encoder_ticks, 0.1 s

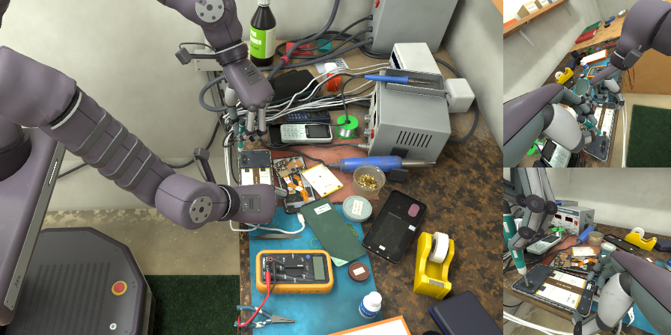R joints -42 49 -32 116 -33 -27 65, 637 16 795, 5 50 -87, 100 0 6, 41, tips 14 2 133, 15 82 134, 7 35 80, -9 32 70, -22 32 62. L joints -13 28 -4 94 15 38 -49, 609 109 907, -9 -6 -99, -67 74 2, 3, tips 15 -33 139, 24 -49 140, 7 -53 141, -9 -29 61, -22 -33 54. Torso joints 423. Camera 605 -506 1549, 3 63 -78, 100 -4 1
1573,2606,1680,3372,1677,1742,2787,41,14,2,133,15,82,134,7,35,80,-9,32,70,-22,32,62,1897,2364,2002,3121,2217,2476,1490,3,15,-33,139,24,-49,140,7,-53,141,-9,-29,61,-22,-33,54,423

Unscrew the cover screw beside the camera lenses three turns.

1574,2606,1680,3371,1676,1743,2788,40,14,4,134,15,81,134,7,35,80,-9,32,69,-22,32,62,2016,2468,2143,2934,2200,2764,1204,0,16,-41,137,23,-46,138,6,-48,138,-9,-29,61,-22,-33,55,423
